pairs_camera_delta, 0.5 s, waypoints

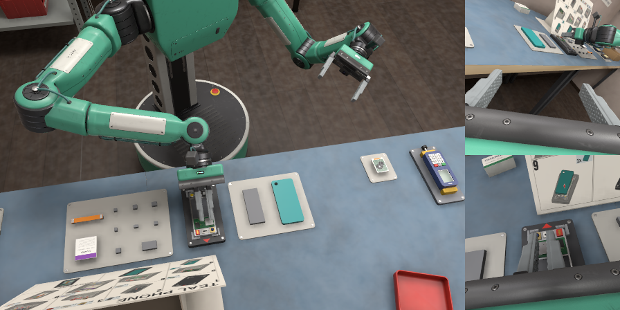R -65 149 969, 14 99 -2, -98 13 -12, 12. L 314 -204 1168, -53 79 -32, -82 -57 -4, 110. Base. Camera 1755, 2 -57 -82

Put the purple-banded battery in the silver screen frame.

R: position x=-188 y=+31 z=-33 rotation rx=+0.2 ry=+0.0 rz=-0.1 grip=+51 | L: position x=-1 y=+0 z=+0 rotation rx=-0.1 ry=+0.0 rz=+0.0 | base forward=+0 left=+0 turn_left=+0.0
